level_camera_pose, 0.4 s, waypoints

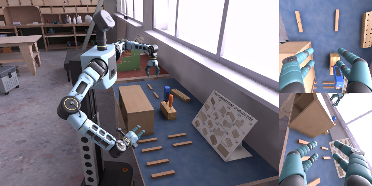R -9 716 966, 46 21 86, 53 -84 -8, 40, tips 19 -28 131, 19 28 131, -19 28 131, -19 -28 131. L 108 614 1655, 0 100 -2, 98 1 21, 60, tips 18 38 131, 19 -38 131, -19 -38 131, -19 38 131. Base. Camera 1735, 0 43 90, 100 1 0
R498679491546521586553416492040t500500500i500500500m500500500r500500500 L527653664500600498598501521060t500500500i500500500m500500500r500500500 B500500500

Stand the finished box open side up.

R499683496563506577566443451041i500500499r500499500 L527653664500600499598500522060i500499500 B500499500
